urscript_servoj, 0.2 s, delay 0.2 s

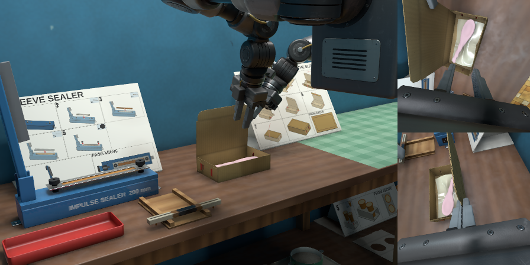R joints 72 33 -93 80 -37 13 51, 606 -107 137, 13 70 -71, 99 -12 6, 1. L joints 95 0 -113 106 -70 -21 97, 500 17 179, 35 -4 -94, -93 12 -35, 35. Torso joints 814. Base. Camera -428 885 498, 76 -59 -27, -62 -79 -4
servoj([1.2487, 0.5816, -1.6188, 1.3938, -0.6514, 0.2352, 0.8865]) # right
rq_move(254) # right
servoj([1.6657, 0.0085, -1.9658, 1.8420, -1.2148, -0.3675, 1.6971]) # left
rq_move(175) # left
set_torso([0.814])
set_base([0.000, 0.000, 0.0000])

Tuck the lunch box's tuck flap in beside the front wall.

servoj([1.0970, 0.7181, -1.6784, 1.7656, -0.2458, -0.2623, 0.5318]) # right
rq_move(255) # right
servoj([1.6552, -0.0578, -1.9681, 1.8301, -1.2338, -0.4091, 1.7594]) # left
set_base([0.000, 0.000, 0.0005])
